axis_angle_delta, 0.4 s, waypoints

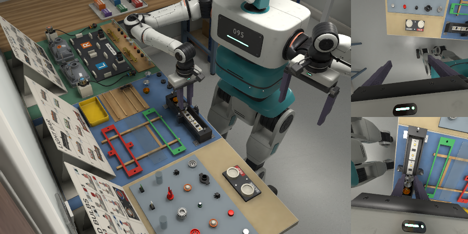R 314 -104 909, -1 -1 -100, 98 -19 0, 30. L 241 340 1142, 0 0 -100, 0 -100 0, 128. Base. Camera 1039 650 1908, -46 -52 -72, -73 68 -2

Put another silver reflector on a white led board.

right position: -0.1 0.2 -0.9; rotation: 0.72 -0.22 -0.66 0.7; gripper: 2.6
left position: -0.1 -0.1 0.0
base: 0.0 0.0 0.0
